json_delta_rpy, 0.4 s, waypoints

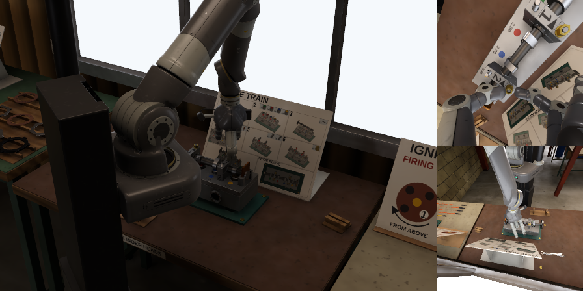R 429 265 160, -4 -10 -99, 42 90 -11, 15, tips 0 -20 158, 30 124 157, 0 18 160, -30 122 160. Base. Camera -316 -1042 1078, 41 76 -51, 88 -47 0

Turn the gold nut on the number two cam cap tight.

{"arm": {"position": {"x": 0.6, "y": 0.8, "z": -1.1}, "rotation": {"roll": 0.0, "pitch": 0.0, "yaw": -2.1}, "grip": 0.04, "thumb": {"thumb_x": 0.0, "thumb_y": 1.3, "thumb_z": 0.0}, "index": {"index_x": 0.0, "index_y": -0.5, "index_z": 0.5}, "middle": {"middle_x": 0.0, "middle_y": -7.6, "middle_z": 0.1}, "ring": {"ring_x": 0.0, "ring_y": 3.4, "ring_z": -3.5}}}
